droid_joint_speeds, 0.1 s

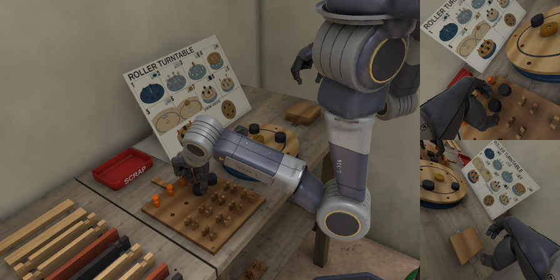R joints 35 17 -3 111 35 -106 -47, 419 -291 934, 0 0 -100, 84 54 0, 42, tips 15 18 124, 24 75 125, 6 75 125, -10 40 66, -22 39 60. L joints 68 2 -47 108 26 -81 -40, 428 249 843, 0 0 -100, -92 39 0, 42, tips 14 -18 124, 24 -75 125, 6 -75 125, -10 -40 65, -22 -39 59. Torso joints 614. Base. Camera -106 714 1413, 61 -59 -53, -74 -67 -9

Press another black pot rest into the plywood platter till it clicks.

[0.00, 0.00, 0.00, 0.00, 0.00, 0.00, 0.00, 0.56, 0.000, 0.000, 0.000, 0.000, 0.000, 0.000, 0.000, 0.000, 0.000, 0.000, 0.000, 0.000, 0.000, 0.000, 0.000, 0.01, -0.08, 0.03, -0.06, -0.02, 0.08, -0.10, 0.67, 0.009, -0.081, 0.000, 0.000, 0.063, 0.000, -0.001, 0.074, 0.001, 0.000, 0.000, 0.000, 0.000, 0.000, 0.000, 0.000, 0.000, 0.000, 0.00]
